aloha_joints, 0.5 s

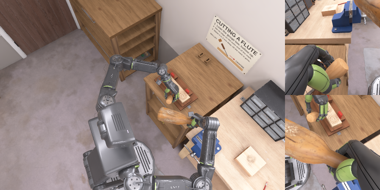R joints 84 25 -68 87 95 -91 20, 456 -37 1081, -47 -8 -88, 59 71 -38, 0, tips 15 46 120, 21 51 124, 3 44 121, -12 46 118, -27 55 108. L joints 67 62 -72 99 112 -57 -16, 453 200 979, -29 -29 -91, -67 74 -2, 32, tips 15 -23 124, 21 -71 125, 4 -69 125, -13 -65 121, -27 -66 109. Torso joints 464. Base. Camera 95 -264 2278, 14 39 -91, 93 -38 -2
[1.164, 1.088, -1.262, 1.720, 1.955, -0.987, -0.274, 0.33, 0.015, -0.023, 0.124, 0.021, -0.071, 0.125, 0.004, -0.069, 0.125, -0.013, -0.065, 0.121, -0.027, -0.066, 0.109, 1.461, 0.439, -1.186, 1.514, 1.656, -1.582, 0.350, 0.00, 0.015, 0.046, 0.120, 0.021, 0.051, 0.124, 0.003, 0.044, 0.121, -0.012, 0.046, 0.118, -0.027, 0.055, 0.108, 0.464, 0.000, 0.000, 0.000]

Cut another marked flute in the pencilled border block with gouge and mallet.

[1.166, 1.087, -1.262, 1.725, 1.950, -0.985, -0.267, 0.18, 0.018, -0.059, 0.110, 0.020, -0.050, 0.119, 0.004, -0.059, 0.121, -0.012, -0.059, 0.120, -0.027, -0.066, 0.109, 1.458, 0.441, -1.178, 1.507, 1.669, -1.581, 0.344, 0.00, 0.021, 0.076, 0.103, 0.018, 0.016, 0.101, 0.005, 0.039, 0.117, -0.012, 0.046, 0.118, -0.027, 0.055, 0.108, 0.464, 0.000, 0.000, 0.000]
